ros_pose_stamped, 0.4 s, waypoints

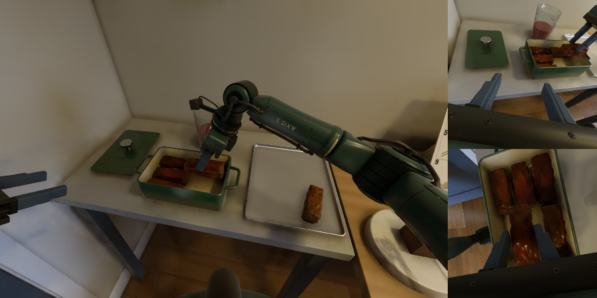R 506 57 898, 0 45 -89, 98 -19 -10, 39. L 374 352 959, 75 -43 -49, -50 -87 -1, 65. Base. Head 0 40. Camera 115 0 1268, 77 0 -64, 0 -100 0
right_pose: {position: {x: 0.5056, y: 0.0565, z: 0.8985}, orientation: {x: -0.757, y: -0.611, z: -0.143, w: 0.179}}
right_gripper: {position: 0.0387}
left_pose: {position: {x: 0.3744, y: 0.3525, z: 0.9589}, orientation: {x: 0.835, y: -0.225, z: 0.486, w: 0.128}}
left_gripper: {position: 0.0653}
base: {forward: 0.0000, left: 0.0000, turn_left: 0.000}
head: {pan: -0.001, tilt: 0.697}

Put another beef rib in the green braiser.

right_pose: {position: {x: 0.4851, y: 0.0589, z: 0.8681}, orientation: {x: -0.765, y: -0.580, z: -0.061, w: 0.273}}
right_gripper: {position: 0.0293}
left_pose: {position: {x: 0.3743, y: 0.3525, z: 0.9590}, orientation: {x: 0.835, y: -0.225, z: 0.486, w: 0.128}}
base: {forward: -0.0002, left: 0.0000, turn_left: 0.000}
